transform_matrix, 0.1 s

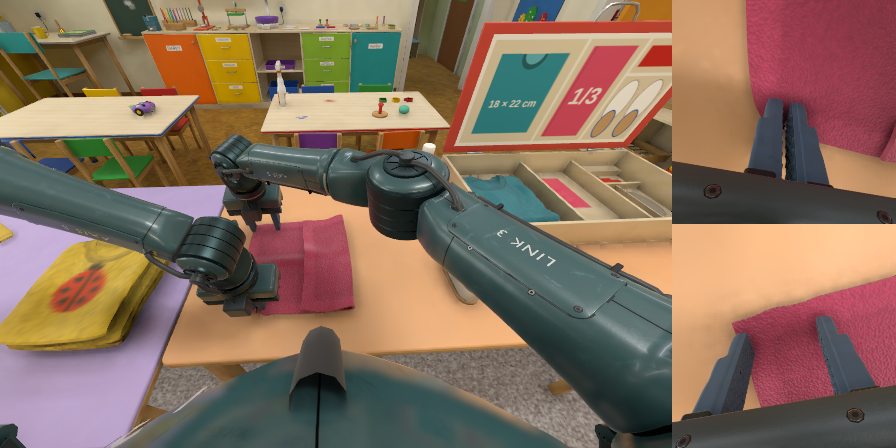R 535 147 23, 18 -2 -98, 1 -100 2, 48. L 334 132 17, 17 0 -99, 2 -100 0, 5. Base. Head -3 45. Camera 110 -4 445, 71 -4 -71, -5 -100 0
right matrix: 0.983 0.011 0.181 0.535 0.014 -1.000 -0.015 0.147 0.181 0.018 -0.983 0.023; gripper: 0.048
left matrix: 0.985 0.015 0.170 0.334 0.015 -1.000 0.004 0.132 0.170 -0.002 -0.985 0.017; gripper: 0.005
base: 0.000 0.000 0.000
head: -0.051 0.787

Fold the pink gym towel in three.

right matrix: 0.984 0.012 0.180 0.535 0.014 -1.000 -0.014 0.148 0.179 0.017 -0.984 0.022
left matrix: 0.986 0.016 0.167 0.334 0.016 -1.000 0.001 0.132 0.167 0.002 -0.986 0.014; gripper: 0.007
head: -0.049 0.787
